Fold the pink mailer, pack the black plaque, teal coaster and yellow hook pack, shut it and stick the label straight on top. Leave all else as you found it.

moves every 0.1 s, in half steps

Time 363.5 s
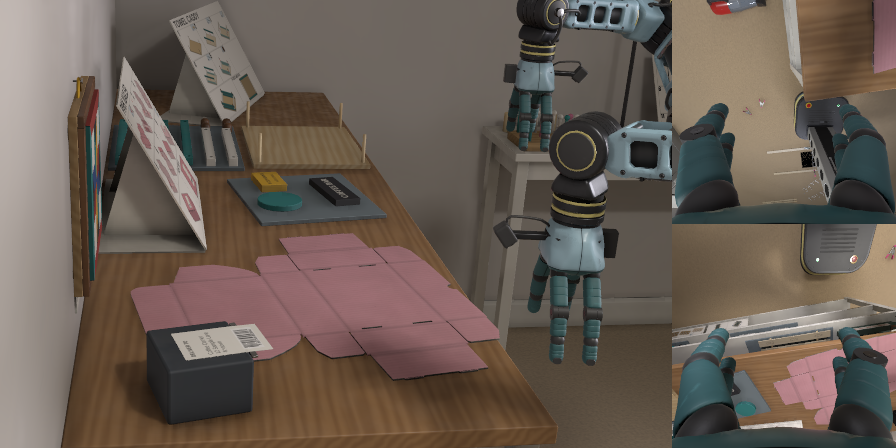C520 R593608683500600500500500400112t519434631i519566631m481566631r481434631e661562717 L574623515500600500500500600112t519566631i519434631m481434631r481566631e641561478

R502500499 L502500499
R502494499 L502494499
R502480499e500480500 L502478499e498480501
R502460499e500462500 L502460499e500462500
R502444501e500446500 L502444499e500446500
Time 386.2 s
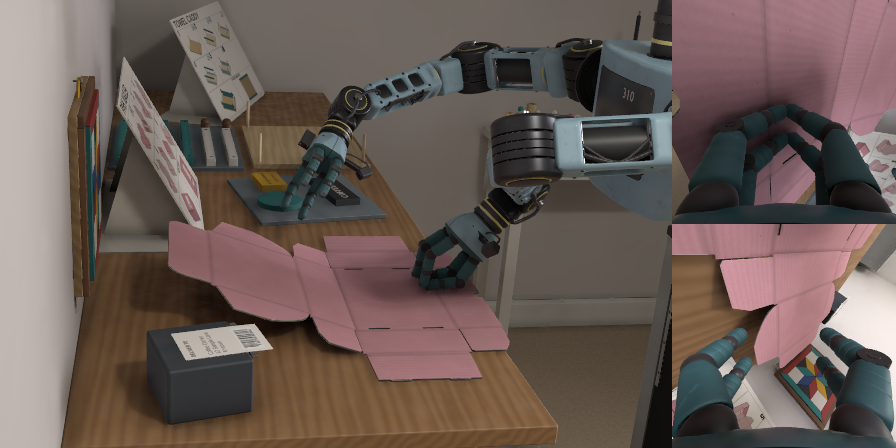C520 R494637665467553422532429438075t519454631i519545631m481546631r481454631e577591747 L549660636433573488428432488000t519508632i519496628m481498630r481511633e571587576

R402532505444530438500 Li500499503
R404530503449524441500 Li500496502m500498500
R416526502458520449500 Lt500493497i500498501m500502499r500490496
R432522500466514457500 Lt500493497
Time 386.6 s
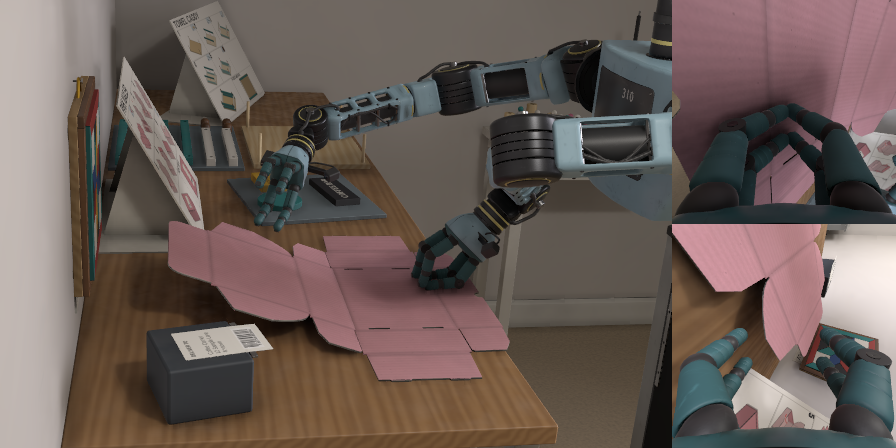C520 R479641666471540413499409458075t519454631i519545631m481546631r481454631e568600733 L549660636433573488428432488000t519508632i519497628m481499629r481510633e571587576

R456514499478510471500
Lt500494497i500497501m500501500r500491496
hold
Lt500495498
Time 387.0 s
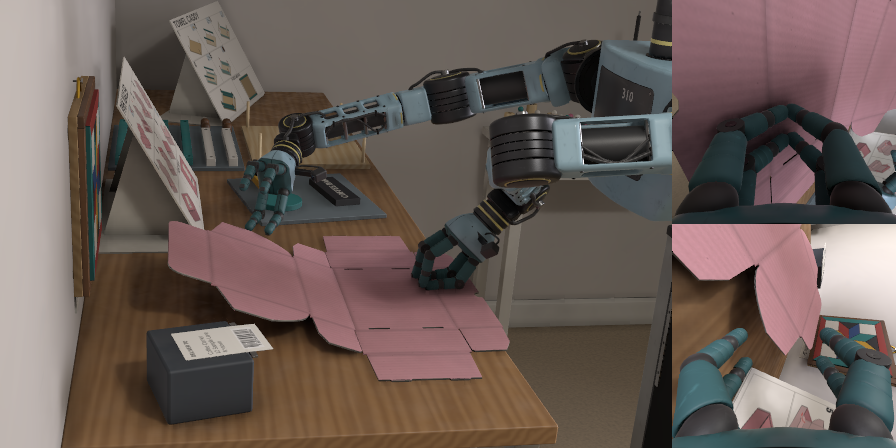C520 R475643666473536411489407465075t519454631i519545631m481546631r481454631e563602725 L548660636433573488428432488000t519508632i519497627m481499629r481510633e571587576

Li500497501m500500499
Lt500496498r500492496
Li500496502m500499500
Li500496502
R501500496 Lr500493497
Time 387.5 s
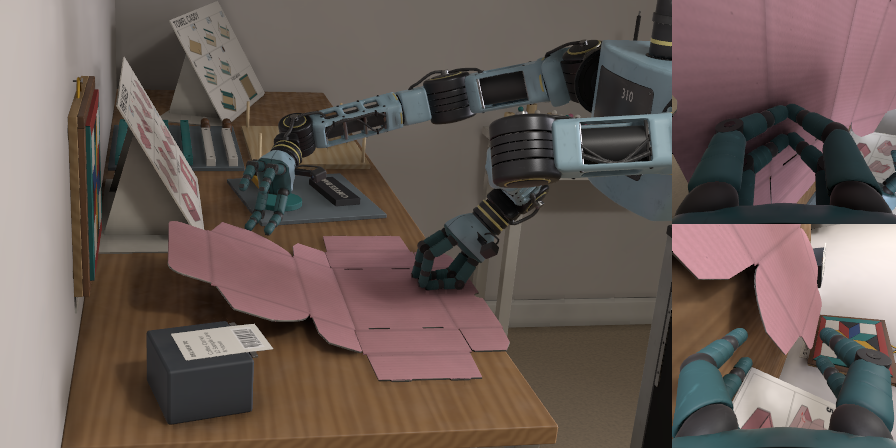C520 R475643666472537411489407465075t519454631i519545631m481546631r481454631e563602725 L548661636433573488428432488000t519508631i519497627m481499628r481510632e571587576

Lm500499500
Lt500497499
Li500495502
Lm500499500r500494497
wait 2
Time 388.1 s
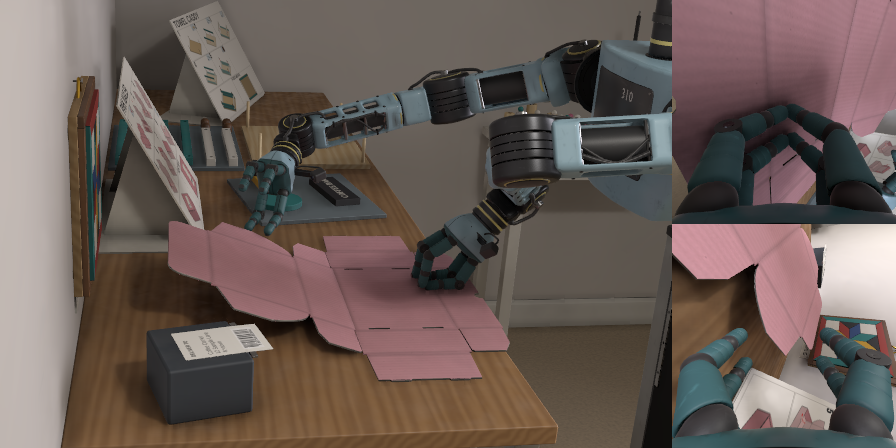C520 R475643666472537411489407465075t519454631i519545631m481546631r481454631e563602725 L548661636433573488428432488000t519508632i519497626m481498628r481510632e571587576

R502514493500502500500 Lm500498501
R504528484
R506540476500504500500
R508538467 Lr500495498
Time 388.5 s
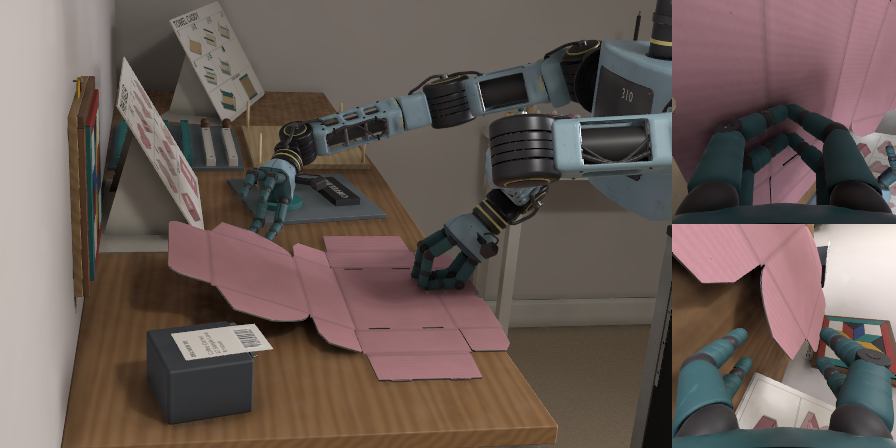C520 R475647663471537411489407465075t519454631i519545631m481546631r481454631e563604723 L548661636433573488428432488000t519508632i519496626m481498628r481510632e571587576

R505528449 Lt500498499
R502514431 Li500495502
R500506421
R501498419501500502500 Lm500497501
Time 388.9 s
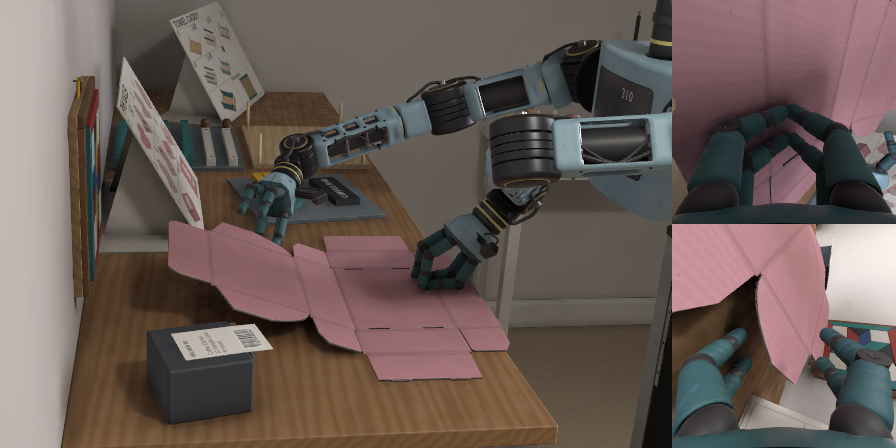C520 R475650654471537412489407465075t519454631i519545631m481546631r481454631e562606720 L548661636433573488428432488000t519508631i519496626m481498628r481510632e571587576

R508482438502498506500 Lr500495498
R518466460503492512500t500498500i500503500m500502500r500497500
R538456478507482525500 Lm500497501
R556456485511472541500t500495500i500505500m500505500r500495500
